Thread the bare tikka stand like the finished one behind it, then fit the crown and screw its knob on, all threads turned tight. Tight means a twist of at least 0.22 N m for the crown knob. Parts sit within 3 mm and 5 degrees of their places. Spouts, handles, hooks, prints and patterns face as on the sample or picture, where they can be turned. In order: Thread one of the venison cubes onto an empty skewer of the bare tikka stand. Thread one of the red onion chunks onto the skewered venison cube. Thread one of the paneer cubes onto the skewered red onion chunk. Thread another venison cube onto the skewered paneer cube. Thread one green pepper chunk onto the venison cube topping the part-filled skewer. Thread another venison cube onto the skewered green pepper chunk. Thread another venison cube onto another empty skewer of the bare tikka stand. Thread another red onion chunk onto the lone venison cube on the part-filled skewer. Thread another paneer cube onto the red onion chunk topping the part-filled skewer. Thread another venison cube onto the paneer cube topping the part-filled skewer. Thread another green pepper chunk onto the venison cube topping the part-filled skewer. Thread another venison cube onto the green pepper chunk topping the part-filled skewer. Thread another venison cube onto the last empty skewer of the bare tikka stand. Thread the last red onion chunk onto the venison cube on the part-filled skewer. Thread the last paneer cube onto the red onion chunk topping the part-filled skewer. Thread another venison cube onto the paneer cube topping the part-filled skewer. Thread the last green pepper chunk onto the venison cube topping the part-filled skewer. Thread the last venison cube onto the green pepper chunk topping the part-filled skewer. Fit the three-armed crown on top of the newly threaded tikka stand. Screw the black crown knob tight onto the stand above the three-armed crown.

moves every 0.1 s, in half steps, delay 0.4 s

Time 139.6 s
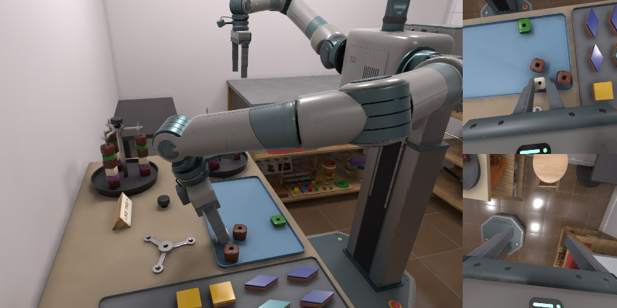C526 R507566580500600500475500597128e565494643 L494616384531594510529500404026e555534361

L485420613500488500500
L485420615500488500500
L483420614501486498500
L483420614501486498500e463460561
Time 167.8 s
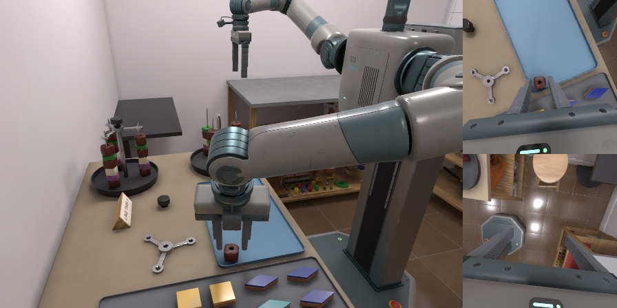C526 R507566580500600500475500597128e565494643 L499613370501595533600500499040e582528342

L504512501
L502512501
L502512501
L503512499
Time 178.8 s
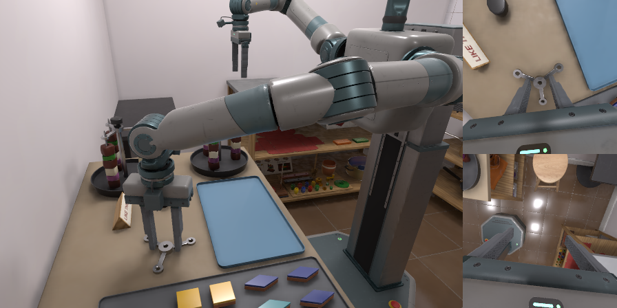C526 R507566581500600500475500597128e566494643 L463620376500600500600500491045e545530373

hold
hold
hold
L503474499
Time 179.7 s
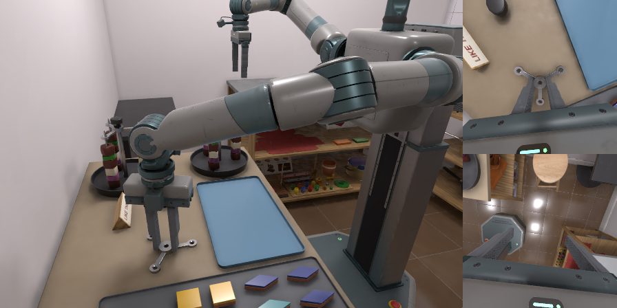C526 R507566580500600500475500597128e566494643 L463619376500600500600500491029e545529373

L532416606500506500500e508432513
L531420614500506500500e506434521
L533420616502508501500e501434528
L532422618503508499500
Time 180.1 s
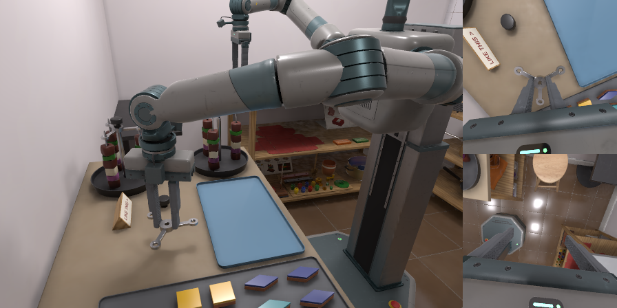C526 R507566580500600500475500597128e566494643 L465604383500600500600500491029e548518372

L532422618503508499500
L532424618501508498500
L532426618500508500500
L529428620500508500500
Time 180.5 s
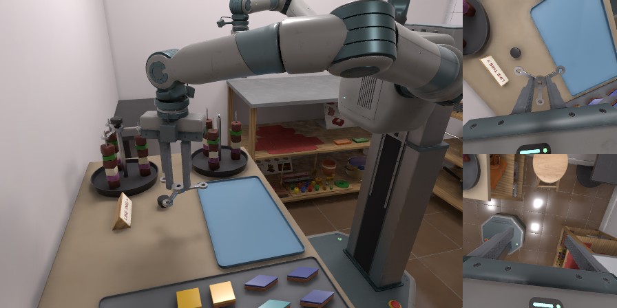C526 R507566581500600500475500597128e566494643 L469591402499600499599501487029e550506375

L531434622502508501500
L531442627e483458564
L533452629500508500500e481460570
L534460632500508500500e479464575
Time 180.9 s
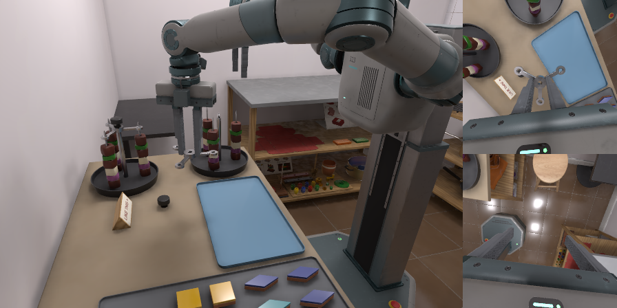C526 R507566581500600500475500597128e566494643 L474579421500600499598500483029e549497382

L535472634500508500500e476474576
L536484637502508501500e476480578
L537496635e475486582
L538504631502506501500e475490582
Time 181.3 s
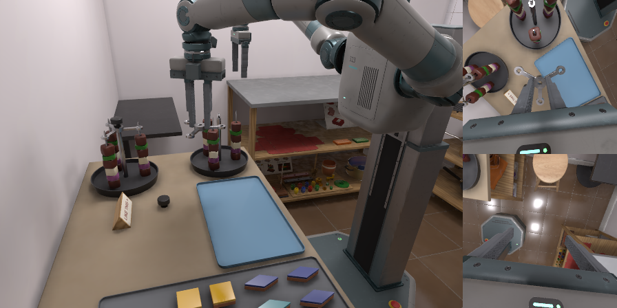C526 R507566581500600500475500597128e565494643 L479570442500600500598500479029e547490393

L534512613
L528516592
L520514555501502498500
hold
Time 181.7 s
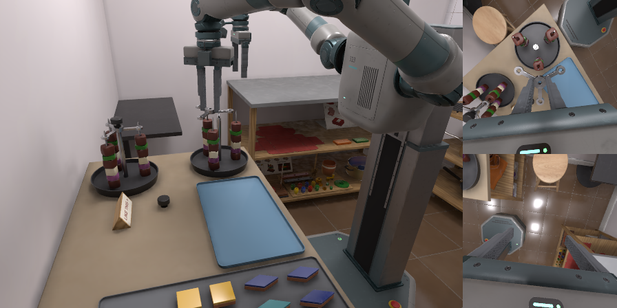C526 R507566581500600500475500597128e565494643 L485567464500600499597500475029e543486406

hold
hold
hold
hold
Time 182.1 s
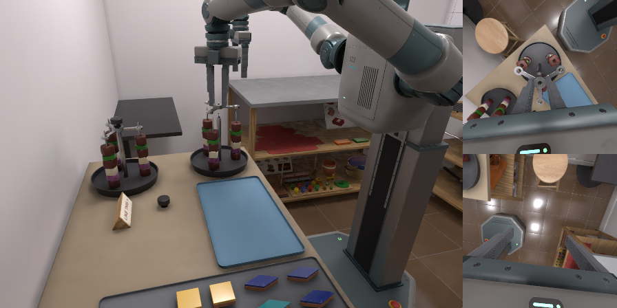C526 R507566581500600500475500597128e565494642 L489570479500600500596500473029e541487413

hold
L503498499499492502500
L501498498501484503500
L501496498501478503500
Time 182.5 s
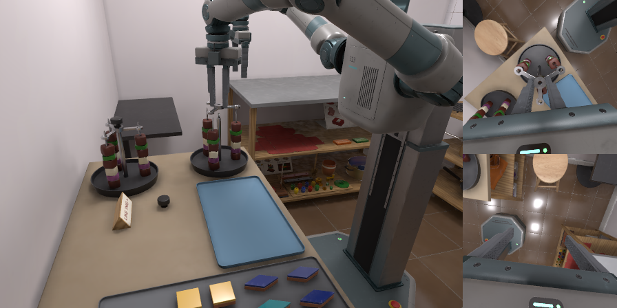C526 R507566581500600500475500597128e565494643 L489570479500600500596500473029e541487413

L501496498500478500500
L501496498500484500500
hold
hold
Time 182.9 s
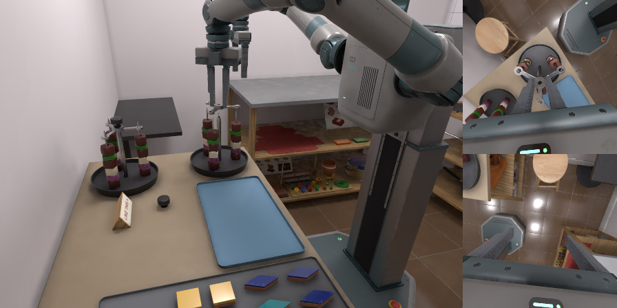C526 R507566581500600500475500597128e565494643 L489570479499600500598501479029e541486413

hold
hold
hold
L503498497
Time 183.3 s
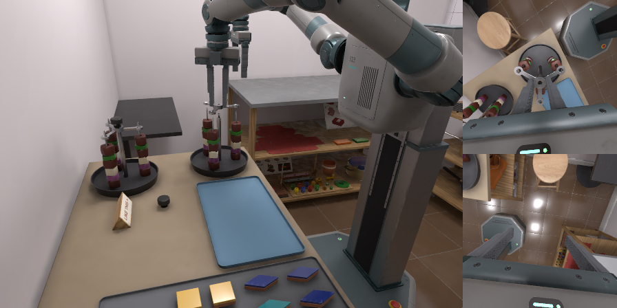C526 R507566581500600500475500597128e565494643 L488570479500600500599500486029e541486414

L505498497
hold
L505496497
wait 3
L503500499
L503504499
L503510499
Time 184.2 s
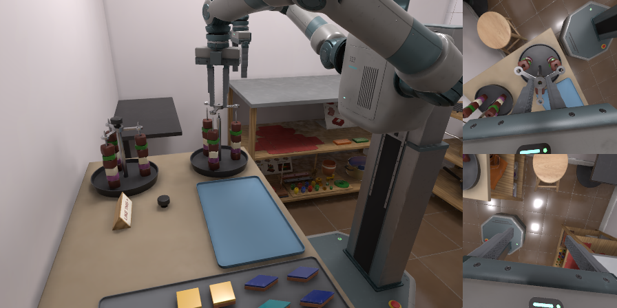C526 R507566581500600500475500597128e565494643 L489570479500600500599500486029e542486413

L503514499
L503516499
L503518499
hold
L503506499
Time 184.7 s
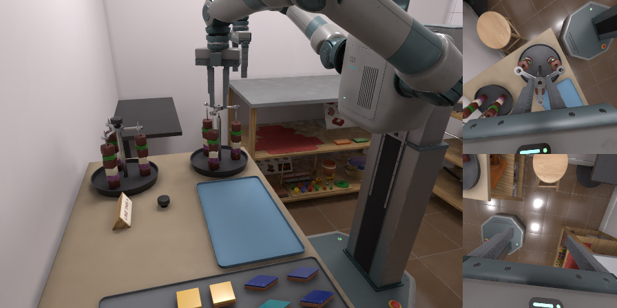C526 R507566581500600500475500597128e565494643 L489572479500600500599500486029e541486413

hold
hold
hold
L504506499
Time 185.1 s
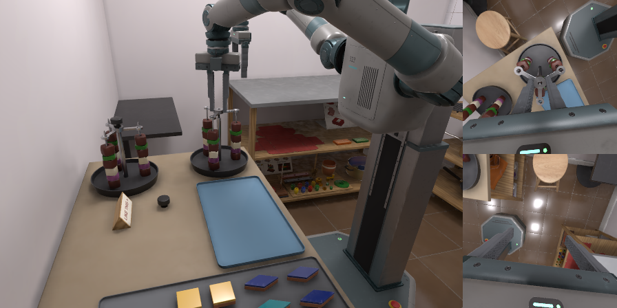C526 R507566581500600500475500597128e565494643 L488574479500600500599500486029e540488413

L504514499
L503520497
L503518497
L503516497
L503512499
L503508499
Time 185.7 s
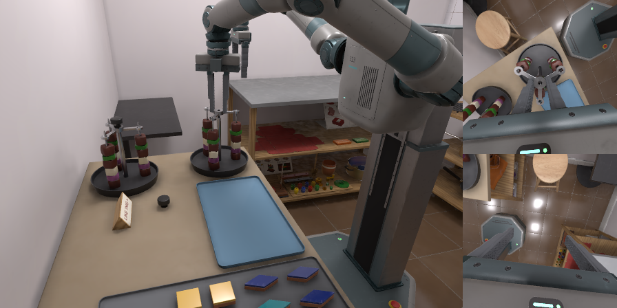C526 R507566581500600500475500597128e565494643 L489576479500600500599500486029e540489413

hold
hold
hold
L503500499e499498508
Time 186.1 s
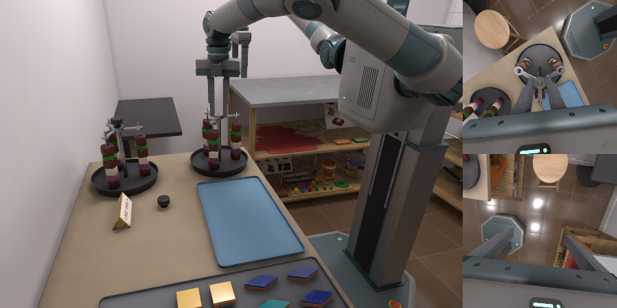C526 R507566581500600500475500597128e565494643 L489579479500600500599500486029e539490413

L503498499500500500516
hold
hold
hold
L503492499
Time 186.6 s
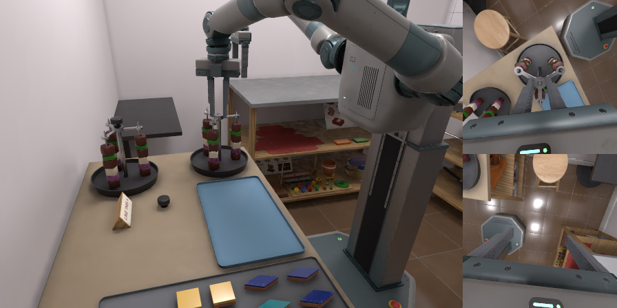C526 R507566581500600500475500597128e565494643 L489579479500600500599500486031e539489414

L503472499
L503450492
L495442465500496500500
L484452427500490500505
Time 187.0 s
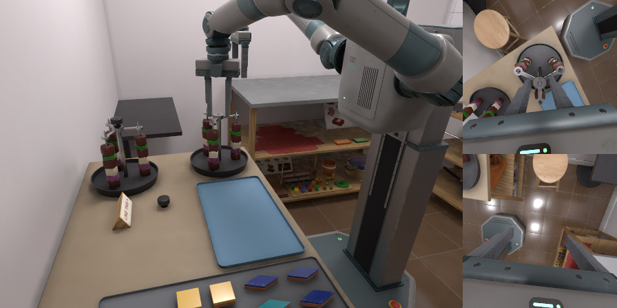C526 R507566581500600500475500597128e565494643 L489579479500600500599500486045e540489414

L470478393500478500500
L462502375500470500500e513514437
L455524371500462500500e507524441
L450538373500460500500e502532450
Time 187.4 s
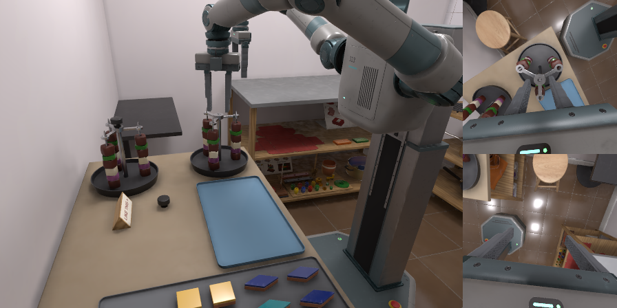C526 R507566581500600500475500597128e565494643 L488572477500600500599500487045e542486411

L443550380500458500500
L439558387500458500500
L436570396499458502500
L434578402499460502500
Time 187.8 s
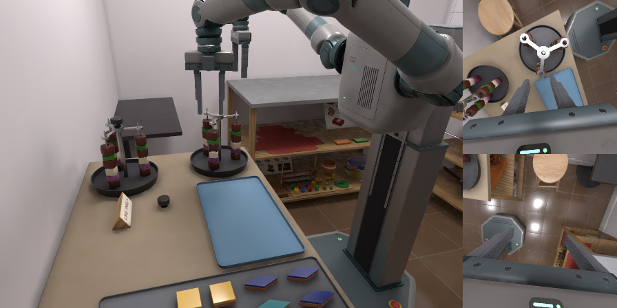C526 R507566580500600500475500597128e565494643 L481572457500600500600500504050e544489400

L431588411499460502500
L431592418499460502500
L433598423497460501500
L441600425497462501500
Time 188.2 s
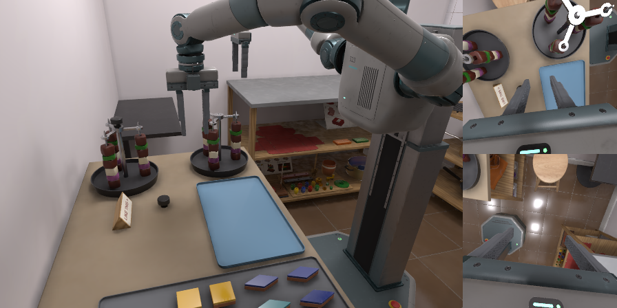C526 R507566581500600500475500597128e566494643 L470582439500600501596500527050e542498395

L454590436499472502500
L471574448499482502500e479564512
L486548468
hold
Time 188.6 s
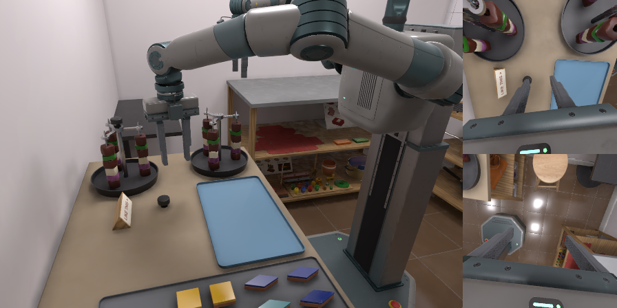C526 R507566581500600500475500597128e566494643 L459598426500600500587499549050e536512396

hold
hold
hold
hold
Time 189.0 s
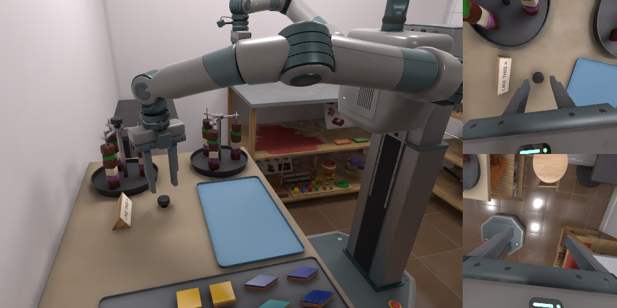C526 R507566580500600500475500597128e566494643 L453609418500600500582500558050e534520397

L503516499
L503532499
L503546499
L503546499e494548498
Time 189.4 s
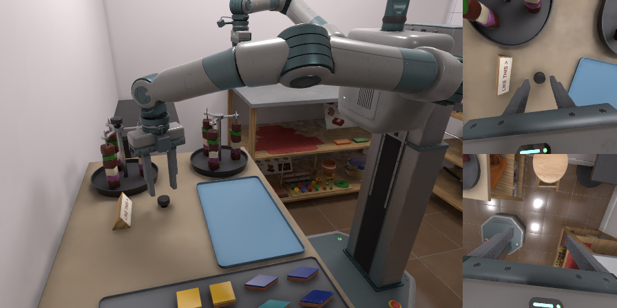C526 R507566581500600500475500597128e566494643 L453610418500600500582500557050e534520397

L503534499
hold
L503506499
hold
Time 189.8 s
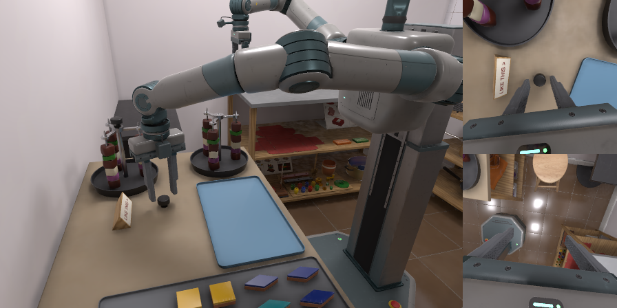C526 R507566581500600500475500597128e566494643 L453616418500600500582500557050e533524397

hold
L503498499500500500475
hold
hold
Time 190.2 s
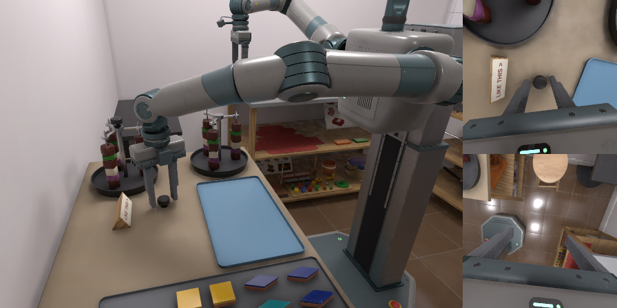C526 R507566581500600500475500597128e566494643 L453619418500600500582500557050e533527396

hold
hold
hold
L503474499500500500504
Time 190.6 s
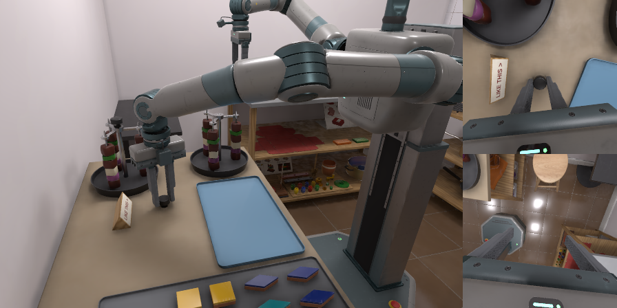C526 R507566581500600500475500597128e566494643 L453619418500600500582500557032e533527397

L505450504
L513422523500494500500
L526408547500488500500
L534404568500476500500
L538408580500464500500
L537414584502456501500
L535416585502454501500
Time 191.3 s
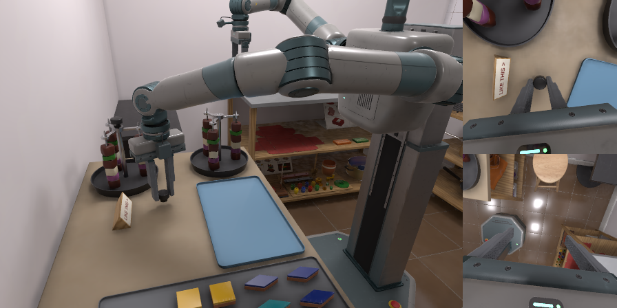C526 R507566580500600500475500597128e566494643 L454611420500600500581500559032e534520396

L532416587503454499500e506432546
L530414588501454498500e505436554
L530414588501452498500e506436559
L531416589500452500500e506442557
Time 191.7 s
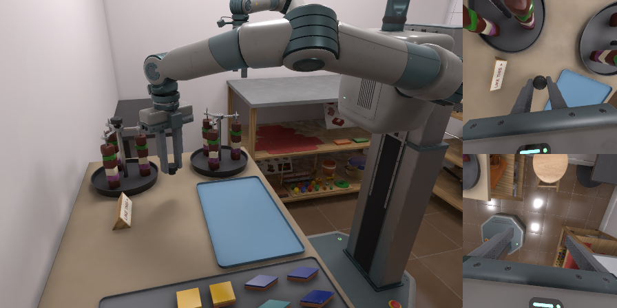C526 R507566581500600500475500597128e566494643 L459596433499600500568501573032e536508399

L538420589500452500500e511442554
L546428589500452500500e514442551
L559440589500454500500e520440549
L571454589500454500500e523440544
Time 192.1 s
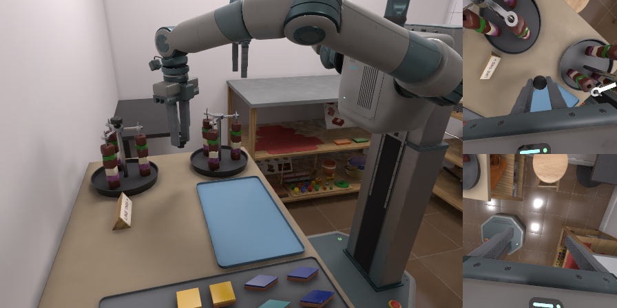C526 R507566581500600500475500597128e565494643 L464583447500600500546500589032e538496407

L584470589502454501500e526440541
L590482585503458499500e527444539
L583492572503468499500e522456535
L569500557501480498500
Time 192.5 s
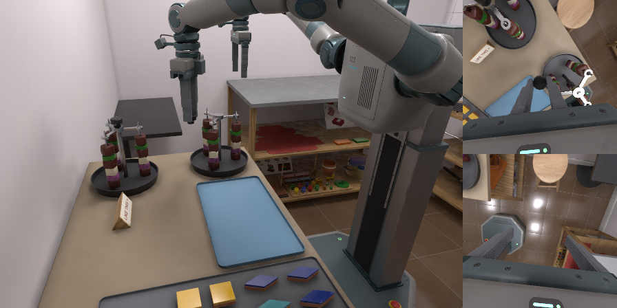C526 R507566581500600500475500597128e565494643 L471572462499600499521501598032e541485415

L545502534
hold
L511500506
hold
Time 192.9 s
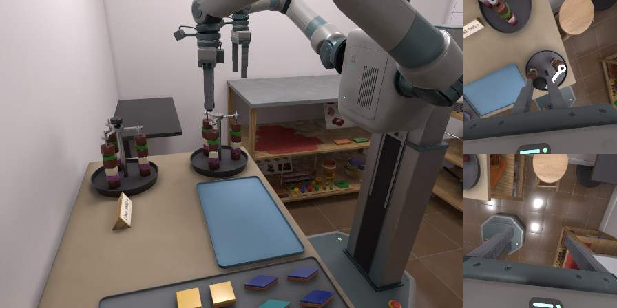C526 R507566581500600500475500597128e565494643 L485569475499600500499500600032e546476420

hold
L503498499
L503498499500500500492
L501500498
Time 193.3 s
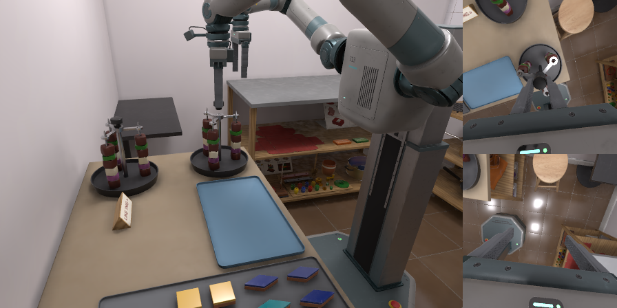C526 R507566581500600500475500597128e565494642 L489569479500600500496500600032e547475421

L501506498
L503514499
L503520499
L503522499
L503518499
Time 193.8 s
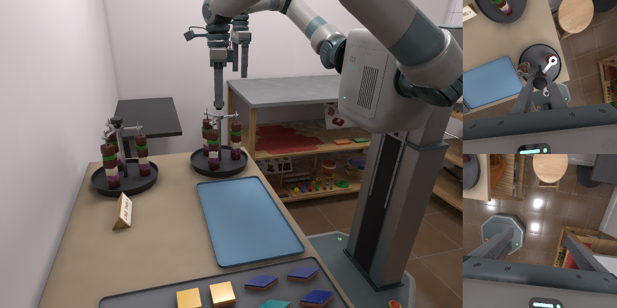C526 R507566581500600500475500597128e565494643 L489570479500600500496500600032e546476421

L503510499501500503500
hold
hold
hold
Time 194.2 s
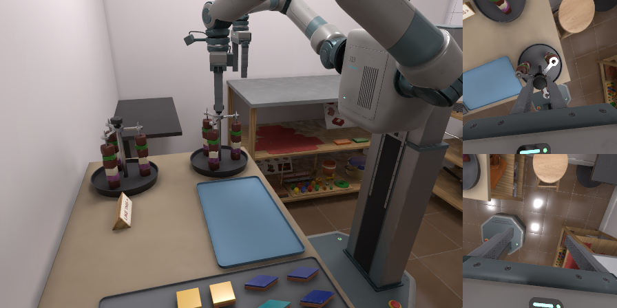C526 R507566581500600500475500597128e565494643 L489573479500600500496500600032e545477422

L503506497501542498500
L503506497500584500500
L503506497500618500500
L503506497500632500500e475548468
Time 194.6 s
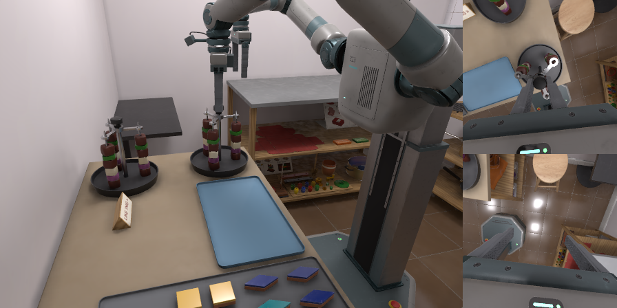C526 R507566581500600500475500597128e565494643 L489573479499600500496500600032e546477421

L503506499500636500500
L503506499500636500500
L503506499498636499500
L504506499498636499500e479548480
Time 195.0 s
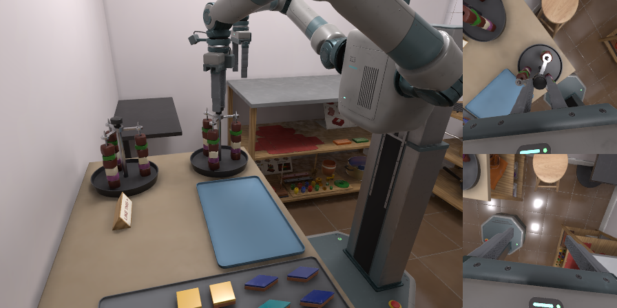C526 R507566581500600500475500597128e565494642 L489573479499600500548500588032e543482417

L504506499498636499500
L504506499500636500500
L504506499500636500500e484544486
L504506499500636500500
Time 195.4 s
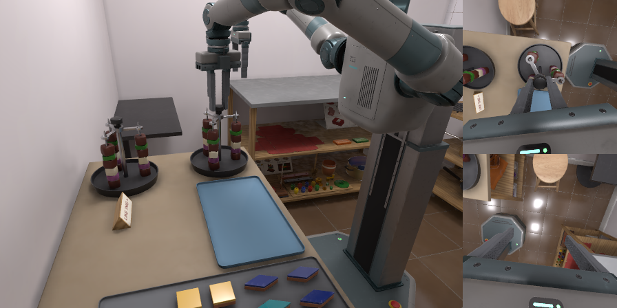C526 R507566580500600500475500597128e565494643 L489573479499600500595501531032e540489412

L504506499500636500500
L504506499500636500500
L505504497500636500500e484542490
L505504497500636500500
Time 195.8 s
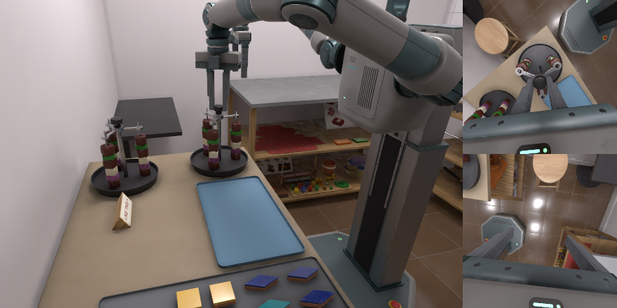C526 R507566581500600500475500597128e565494643 L488573479499600500590501457032e538495409

L505504497500636500500e487534496
L505504497498638499500
L505504497498638499500
L505504497498630499500
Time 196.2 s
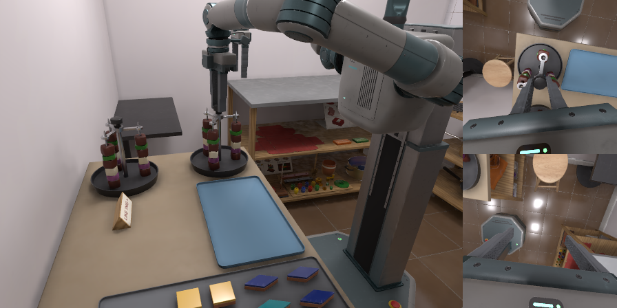C526 R507566581500600500475500597128e565494643 L488573479499600500536500407032e536501407

L505498497498594499500
L505494497
L505492497
hold
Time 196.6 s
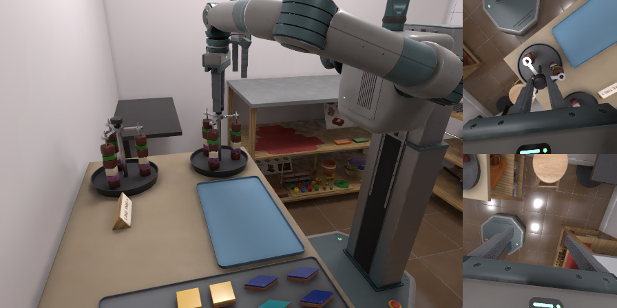C526 R507566581500600500475500597128e565494643 L488573479499600501461500408032e534506406

hold
L505492497500502500500
hold
hold
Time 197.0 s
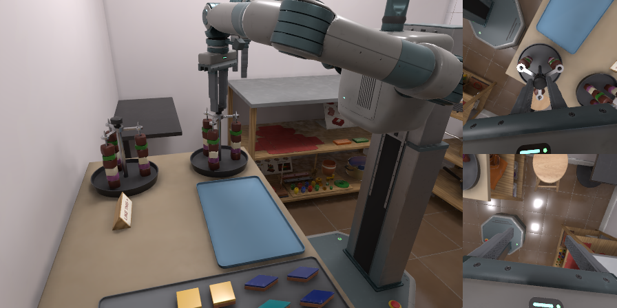C526 R507566581500600500475500597128e566494643 L488573479500600501442500419032e534508406

hold
L505494497
L505496497500500500510
hold
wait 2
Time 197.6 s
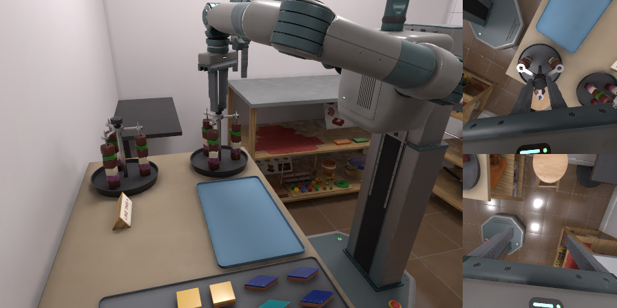C526 R507566581500600500475500597128e566494643 L488573479500600501441500419032e534508406

L501500498500492500500
L503500499500456500500e501486509
L503498499500412500500
L503498499500378500500
